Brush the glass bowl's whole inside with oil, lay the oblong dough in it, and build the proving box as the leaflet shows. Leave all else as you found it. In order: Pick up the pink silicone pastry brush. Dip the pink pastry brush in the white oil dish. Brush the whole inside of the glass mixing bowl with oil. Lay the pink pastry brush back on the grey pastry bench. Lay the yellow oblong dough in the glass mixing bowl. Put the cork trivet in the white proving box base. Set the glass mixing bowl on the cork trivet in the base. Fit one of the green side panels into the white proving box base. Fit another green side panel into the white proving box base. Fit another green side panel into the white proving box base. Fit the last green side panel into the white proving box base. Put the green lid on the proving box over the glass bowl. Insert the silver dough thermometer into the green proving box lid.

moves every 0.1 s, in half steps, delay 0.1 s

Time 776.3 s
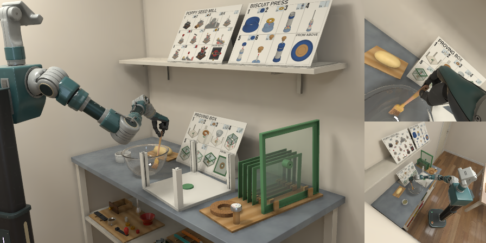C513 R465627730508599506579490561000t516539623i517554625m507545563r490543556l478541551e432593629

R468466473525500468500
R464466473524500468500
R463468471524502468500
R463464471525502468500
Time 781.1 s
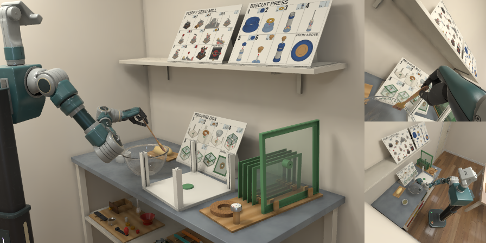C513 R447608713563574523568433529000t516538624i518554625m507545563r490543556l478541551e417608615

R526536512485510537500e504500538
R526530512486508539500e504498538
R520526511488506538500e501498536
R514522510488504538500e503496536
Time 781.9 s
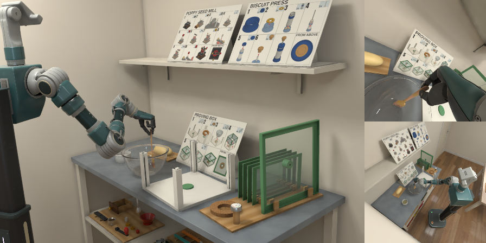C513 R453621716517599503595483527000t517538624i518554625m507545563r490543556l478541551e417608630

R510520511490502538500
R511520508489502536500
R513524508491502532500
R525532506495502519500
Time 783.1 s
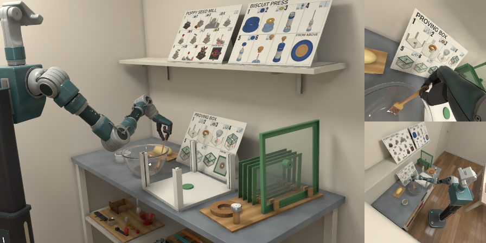C513 R471629719503600498597498524000t517538624i517554625m507545563r490543556l478541551e420604637

R463464485510500460500e494510458
R461464486510500460500
R459466482510500460500
R455468483508502460500
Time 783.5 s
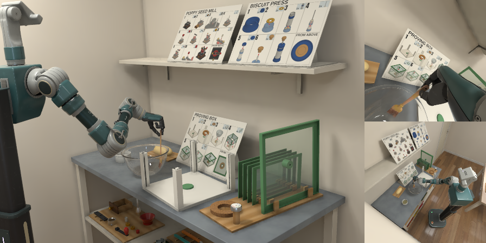C513 R465621716532595505592468523000t517538624i517554625m507545563r490543556l478541551e418607628

R453466483508502460500
R455454485510500460500
R457444484510500462500
R451448485507500469500e499502490
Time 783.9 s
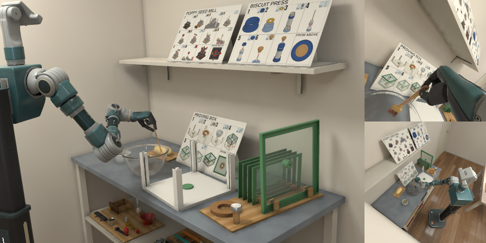C513 R457613713557581511579442520000t517538624i517554625m507545563r490543556l478541551e415609622

R443460486505500477500e496504499
R446476490e490506501
R458490492501502496500
R475498496
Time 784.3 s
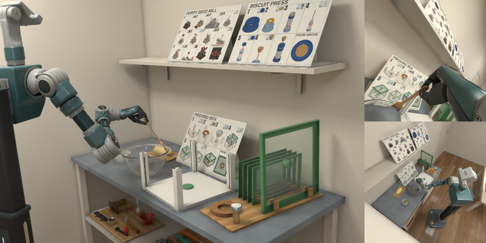C513 R447604711570570514568429517000t517538624i517554625m507545563r490543556l478541551e414610621

hold
hold
hold
R498498498
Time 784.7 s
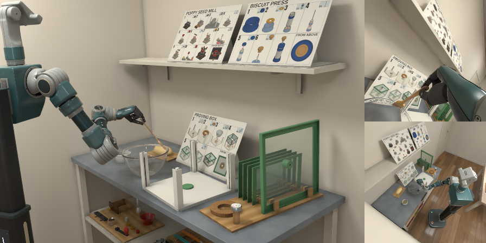C513 R444604710570570514568428517000t517538624i517554625m507545563r490543556l478541551e412611622

hold
hold
hold
hold
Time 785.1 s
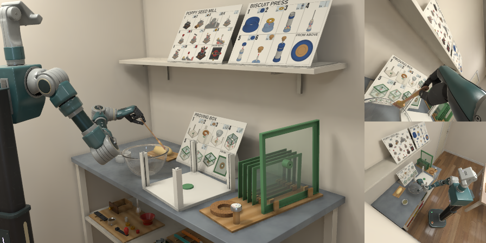C513 R444604710570570514568428517000t517538624i517554625m507545563r490543556l478541551e412611622

hold
Rt500511496
hold
hold
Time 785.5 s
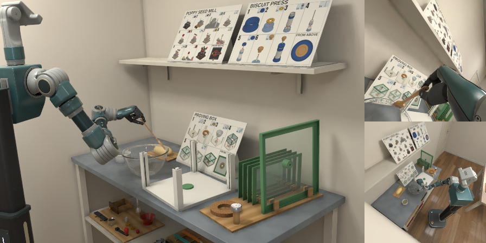C513 R444604710570570514568428517000t517538624i517554625m507545563r490543556l478541551e412611622

hold
hold
hold
hold
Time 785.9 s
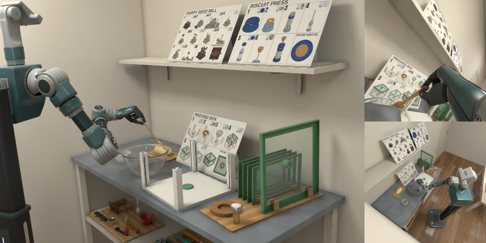C513 R444604710570570514568428517000t516538624i517554625m507545563r490543556l478541551e412611622

R496484499
R494468501500498500500
R489450508500492500500
R481444519498486500500
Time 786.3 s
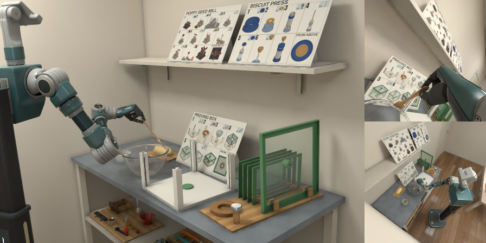C513 R444601710570570514568428517000t516538624i517554625m507545563r490543556l478541551e413611622

R465458536498476502500e514490524
R453478552497468505500e511492521
R448490556497464505500e509494517
R446492559497462505500e507494517
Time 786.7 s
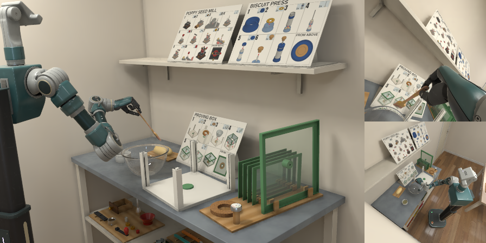C513 R438593718566572523566430529000t516538624i517554625m507545563r490543556l478541551e415609627

R446496561495462507500e507492521
R449496562493462507500
R449498564491464507500
R449500564489464510500
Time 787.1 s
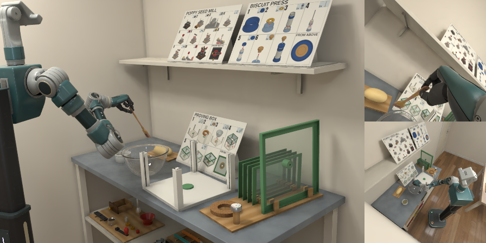C513 R428593731555576536559435548000t516538624i517554625m507545563r490543556l478541551e416608632

R449504566489464510500
R449506566490464512500
R446508569488466514500e505482546
R446510569488466514500e504480550
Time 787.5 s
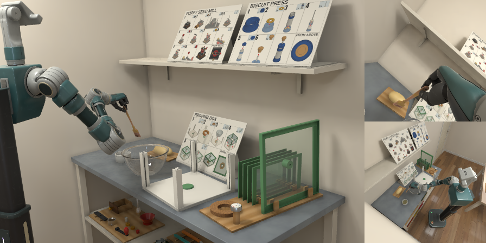C513 R417594746539582542548443567000t516538624i517554625m507545563r490543556l478541551e416606641

R444516569488466514500e500482551
R447524565488468514500
R460542546492478511500
R478558526495488507500
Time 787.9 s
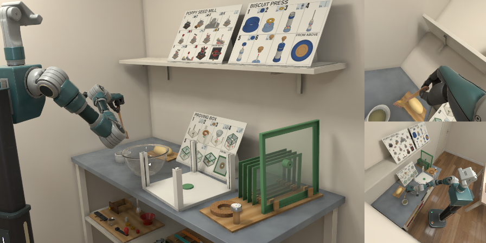C513 R406598760521589540536455581000t516538624i517554625m507545563r490543556l478541551e415603652

R489556508
R496538501
R498520498
hold
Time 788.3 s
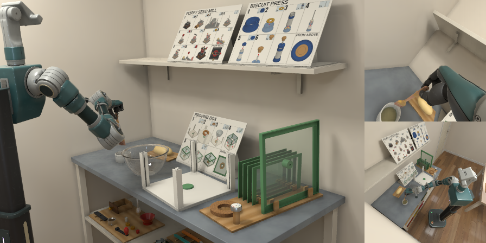C513 R403608763516591539533458584000t516538624i517554625m507545563r490543556l478541551e413605651

hold
hold
R495510491
R492524485
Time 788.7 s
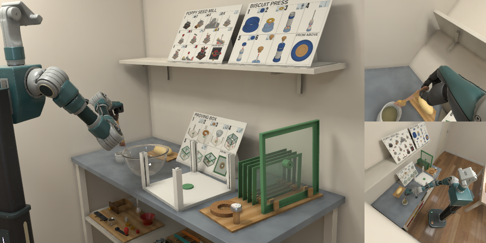C513 R403609764516591539533458584000t516538624i517554625m507545563r490543556l478541551e413605650

R492540485
R495548493
R495552497
R496550499
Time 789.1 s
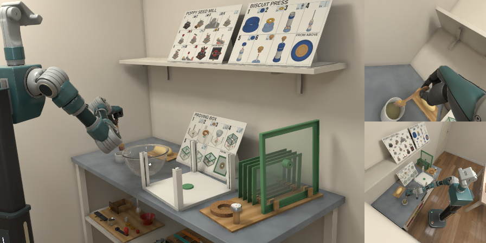C513 R402617761516591539533458584000t516538624i517554625m507545563r490543556l478541551e411608646

R496542499
R498532498e501502492
R498518498e503498495
hold
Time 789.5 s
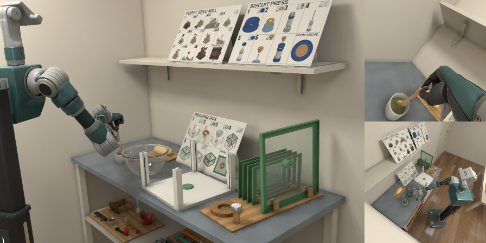C513 R402626761516591539533458584000t516538624i517554625m507545563r490543556l478541551e410610643

hold
hold
Re517490504
R496498501e542470510
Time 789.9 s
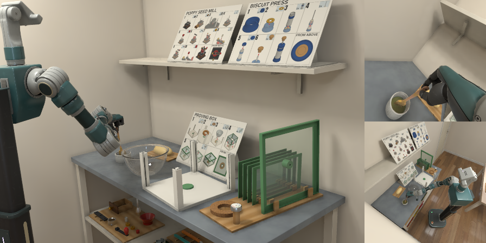C513 R402627761516591539533458584000t516538624i517554625m507545563r490543556l478541551e410610643

Re559454515
R498498498500498500500t502510497e561446517
Re557444518
R496498499e552442521
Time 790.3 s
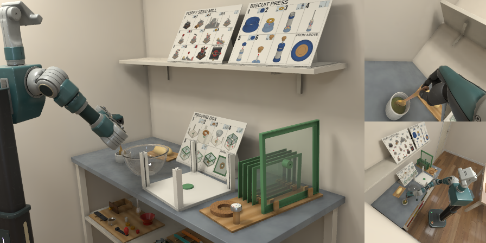C513 R402627761516590540533457584000t516538624i517554625m507545563r490543556l478541551e420602646

Re546442523
Re542440526
Re538440527
R496498499e532440527
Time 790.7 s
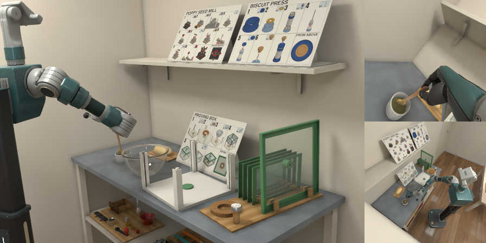C513 R402627761516590540533457584000t516538624i517553625m507545563r490543556l478541551e429590650

Re527440528
Re520444527
R497500496
hold
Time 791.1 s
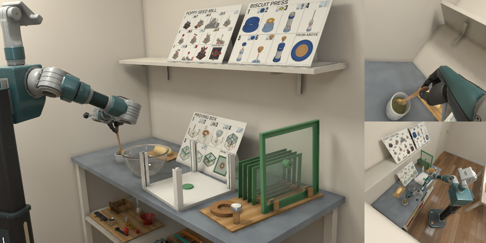C513 R402627761516590540533457584000t516538624i517553625m507545563r490543556l478541551e435578656

hold
hold
hold
R496484501e505486505
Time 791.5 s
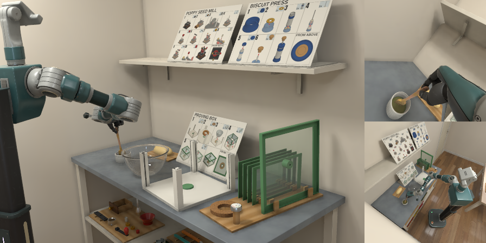C513 R402627761516590540533457584000t516538624i517553625m507545563r490543556l478541551e435577656

R498466500
R498448498
R497440496
R498432498
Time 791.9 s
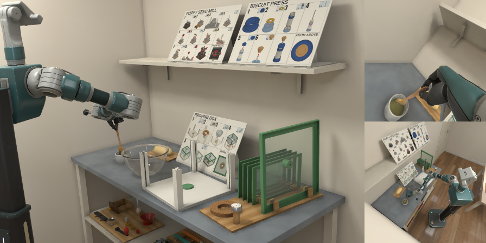C513 R402621761516590540533457584000t516538624i517553625m507545563r490543556l478541551e437574657

R499426496
R513424478501494496500e529456477
R528426455505486493500e544448443
R546440432509478491500
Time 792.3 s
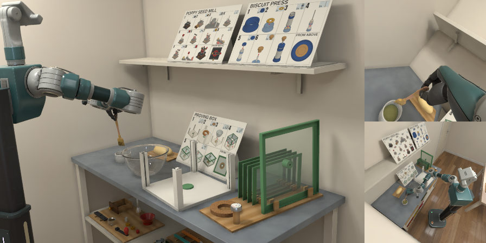C513 R403607760516590540531457585000t516538624i517553625m507545563r490543556l478541551e440567655

R556454417508474489500
R562464412506474489500
R560466414500474490500
R558468416493476491500
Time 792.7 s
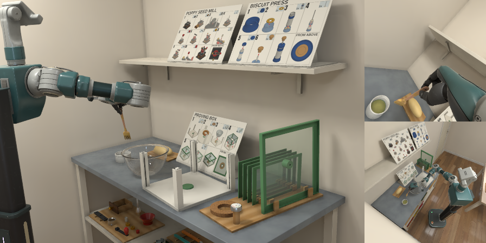C513 R415596744515587548514450586000t516538624i517553625m507545563r490543556l478541551e450557632

R558468416485480492500
R560472416479488495500
R560474414478494499500
R558478412479502507500
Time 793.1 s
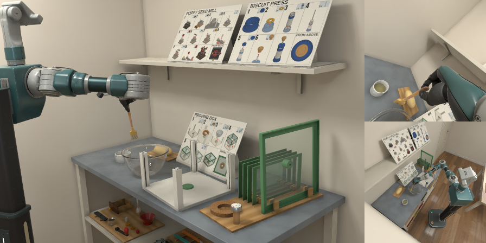C513 R427590727514590541499458591000t516538624i517553625m507545563r490543556l478541551e451545609

R556488413479508511500
R551512422482512513500
R543540439486512512500
R525566466491508509500
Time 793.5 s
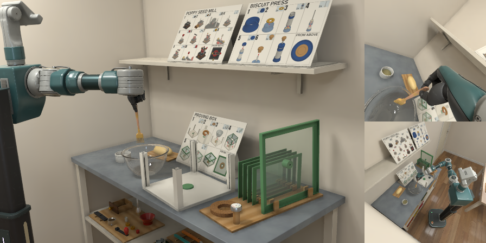C513 R439588708509595528505471596000t516538624i517553625m507545563r490543556l478541551e447538591

R508582489495504505500
R498586500
R497578505
R496558503
